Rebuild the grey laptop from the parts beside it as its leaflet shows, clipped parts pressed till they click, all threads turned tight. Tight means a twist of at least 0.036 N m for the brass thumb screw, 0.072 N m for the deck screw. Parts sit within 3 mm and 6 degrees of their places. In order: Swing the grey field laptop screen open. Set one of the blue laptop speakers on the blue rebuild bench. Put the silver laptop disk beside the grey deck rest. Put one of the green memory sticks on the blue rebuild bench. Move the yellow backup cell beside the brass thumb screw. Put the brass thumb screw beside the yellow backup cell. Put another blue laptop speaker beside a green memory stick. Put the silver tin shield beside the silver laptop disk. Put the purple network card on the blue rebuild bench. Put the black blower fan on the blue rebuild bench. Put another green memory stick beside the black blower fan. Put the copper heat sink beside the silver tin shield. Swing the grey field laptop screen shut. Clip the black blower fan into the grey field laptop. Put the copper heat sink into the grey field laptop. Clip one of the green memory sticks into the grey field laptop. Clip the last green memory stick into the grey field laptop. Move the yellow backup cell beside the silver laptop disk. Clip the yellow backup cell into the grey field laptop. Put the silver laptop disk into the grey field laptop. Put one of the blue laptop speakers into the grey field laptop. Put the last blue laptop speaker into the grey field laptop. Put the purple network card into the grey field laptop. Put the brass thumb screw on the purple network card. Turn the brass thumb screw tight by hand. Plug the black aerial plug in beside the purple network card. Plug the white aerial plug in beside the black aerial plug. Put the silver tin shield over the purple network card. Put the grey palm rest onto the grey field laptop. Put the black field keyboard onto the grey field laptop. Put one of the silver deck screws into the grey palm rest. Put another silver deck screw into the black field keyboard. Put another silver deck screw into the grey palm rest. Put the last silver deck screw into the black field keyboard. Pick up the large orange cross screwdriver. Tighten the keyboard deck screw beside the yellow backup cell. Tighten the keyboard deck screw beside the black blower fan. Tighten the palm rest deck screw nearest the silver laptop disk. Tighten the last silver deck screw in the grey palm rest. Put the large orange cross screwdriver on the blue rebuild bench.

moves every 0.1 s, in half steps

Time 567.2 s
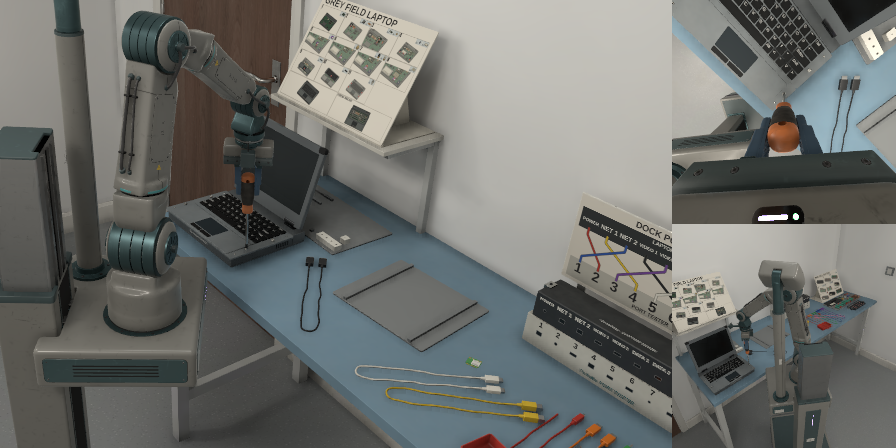C529 R469701649501600502600499497031e432595584

R499490497499520497500
R504486500498458499500
R502486501498408499500
R505494503499386502500
R506496501499382502500
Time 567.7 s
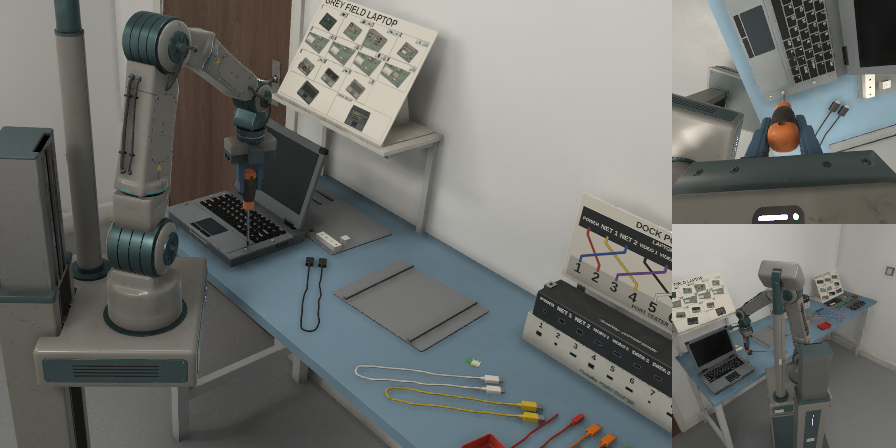C529 R471699649500600501583499555031e432595583

R503500499500382500500
R501500503500382500500
R503500504499382502500
R503500504499382502500
R499500502500382500500
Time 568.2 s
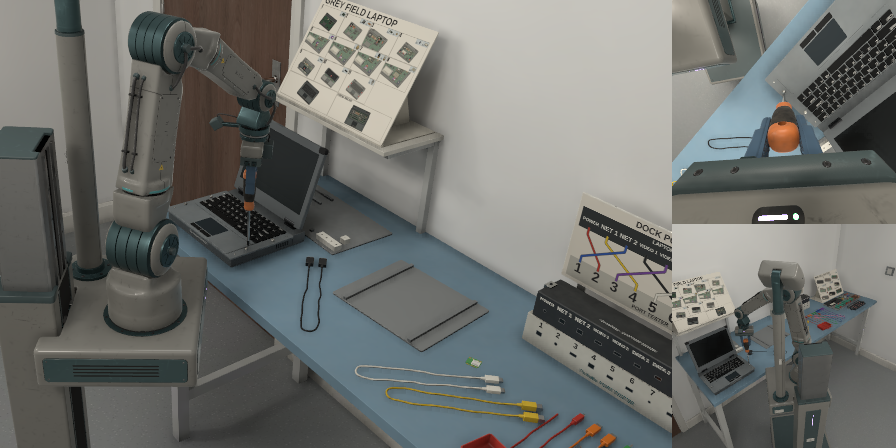C529 R471699650498600499490501599031e434595585

R498498503500382500500
R497498505498382499500
R495500504498382499500
R499500502499382502500
R500500500499382502500
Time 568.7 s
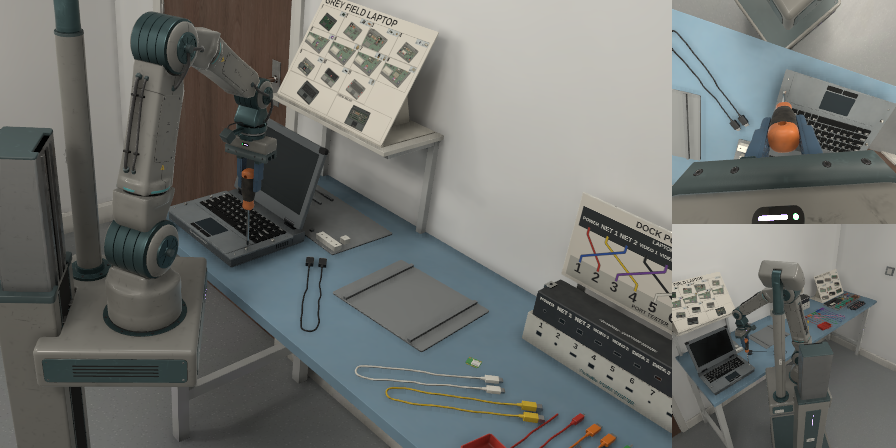C529 R470699651500600496407501537031e435595586

R496500500500382500500
R492500502498382499500
R494498499498382499500
R501500498499382502500
R499500497499382502500
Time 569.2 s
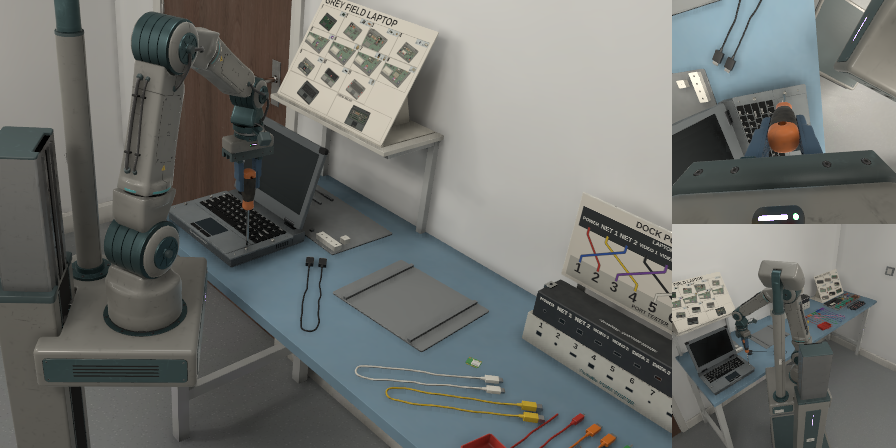C529 R470699651503600496424500434031e436595585

R496498495500382500500e489498491
R496498495500382500500
R496498495500390500500
R502500497500430500500
hold
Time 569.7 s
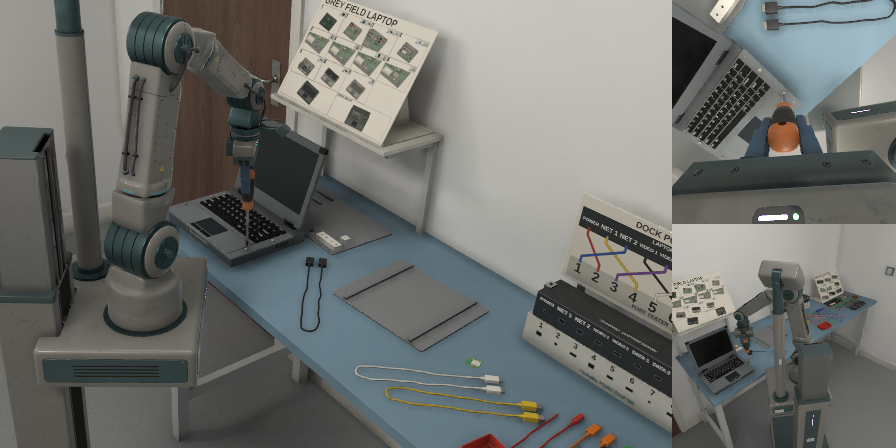C529 R469699650505600499500499400031e434595582

R500500500500496500500
hold
hold
R498504499
R497510498
R498514499
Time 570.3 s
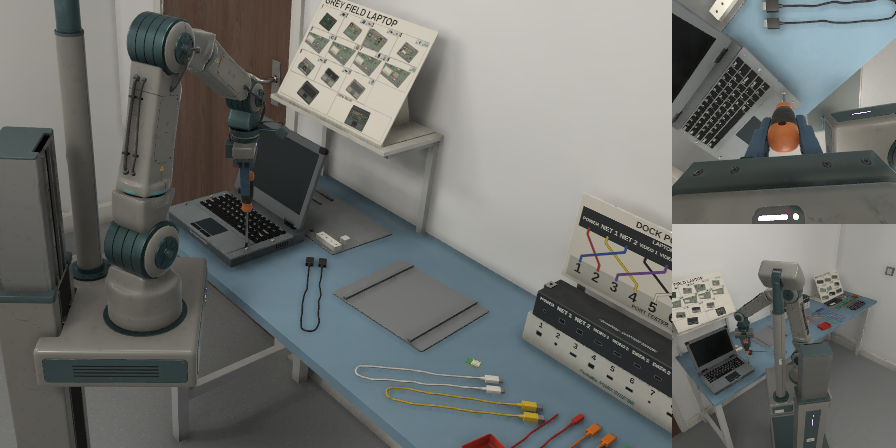C529 R469700650505600499500499400031e434595583

R499512502500508500500
R499508502500548500500
R500504504500592500500
R503504504502616501500
R505504503502620501500
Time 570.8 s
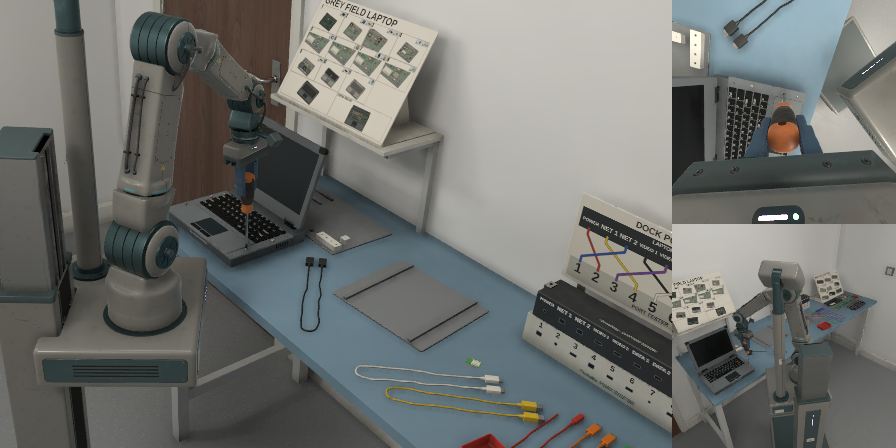C529 R469701651504600497438500422031e435595585

R503504502503620499500
R503504502503620499500
R504504500503620499500
R504504500503620499500
R503504502501622498500
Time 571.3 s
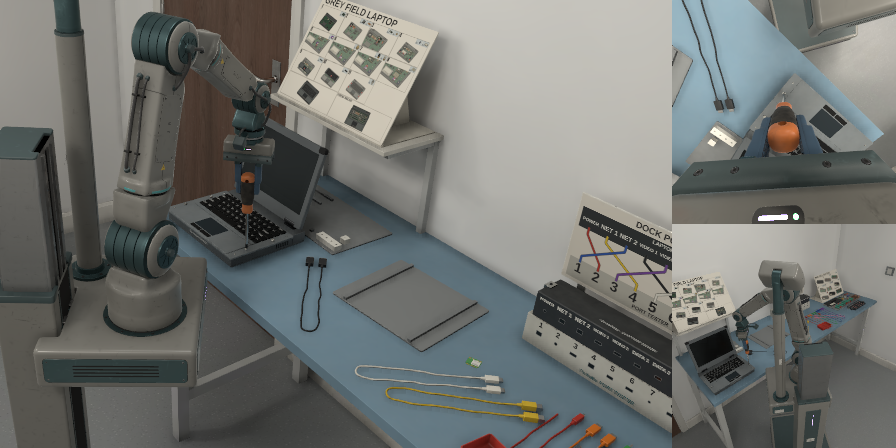C529 R470701651501600496402501519031e435596586

R504504500501622498500
R502504497504620497500
R503504495504620497500
R505504498501620498500
R503504499501620498500
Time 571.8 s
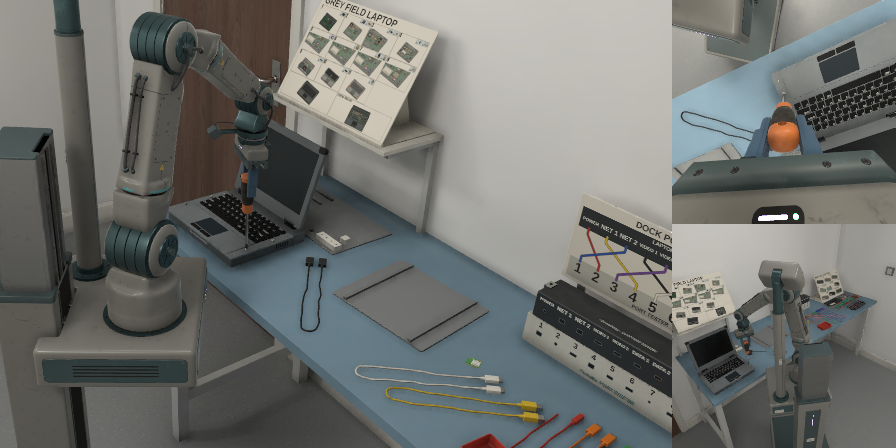C529 R470701650498600498472501596031e435595586

R502504497501620498500e488500498
R500504496502622497500
R500504496501622498500
R500504496501620498500
R500504496501620498500
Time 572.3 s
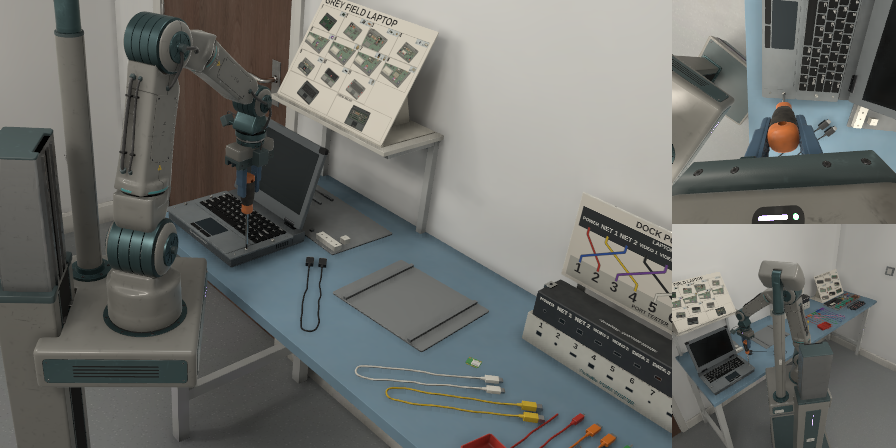C529 R470701650500600502573499568031e433595585

R497504496501620498500
R499504497500620500500
R499504497500614500500
R497498501498572499500
R500490500498520499500
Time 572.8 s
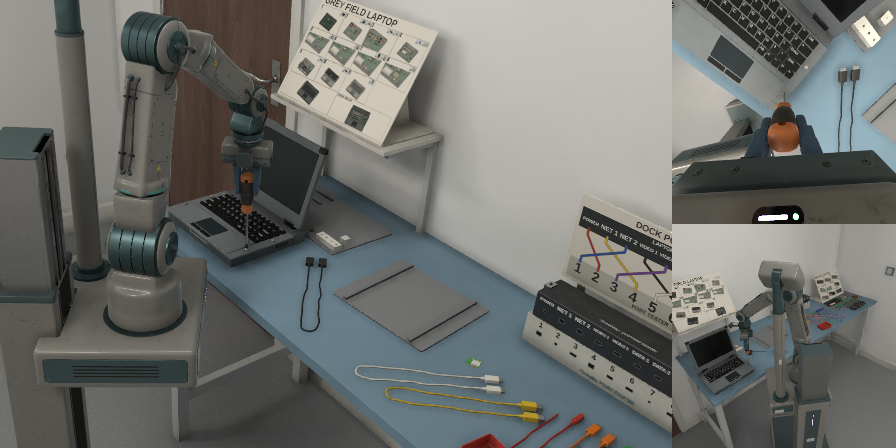C529 R469701650502600502599498490031e432595583

R501486498498458499500
R502488497500408500500
R504492500499386502500
R505496503499384502500
R503500506497382501500
